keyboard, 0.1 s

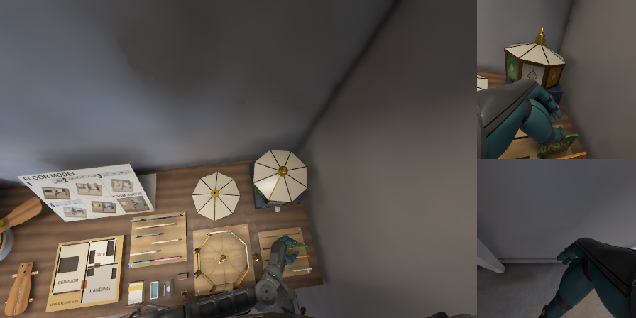R 258 1113 -344, -33 93 18, 84 38 -40, 96, tips 15 -12 123, 21 106 124, 4 106 125, -13 107 122. L 220 834 -50, 75 66 11, 13 3 -99, 17, tips 15 -31 124, 21 -63 126, 4 -63 126, -13 -63 121. Base. Head -7 69. Camera 1740, 0 93 36, 100 0 0

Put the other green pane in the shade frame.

L> d6 f11 w1
